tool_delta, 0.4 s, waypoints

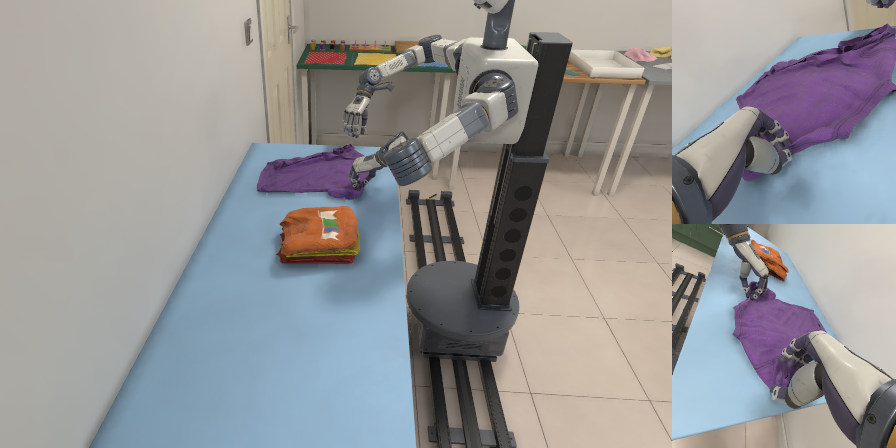R 94 736 1775, 1 98 -17, -54 -14 -83, 37, tips 15 21 124, 21 73 126, 4 73 125, -13 73 122, -28 75 109. L 93 801 1479, -11 98 14, 94 15 -32, 0, tips 16 -42 122, 21 -56 125, 4 -56 125, -12 -52 122, -28 -54 109. Base. Camera 816, 0 55 84, 100 -1 0

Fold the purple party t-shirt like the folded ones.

R526517502504497533501t500500500i500500500m500500500r500499500l500499500 L500500501500500500500t501490496i500508497m500503499r500499500l500500500
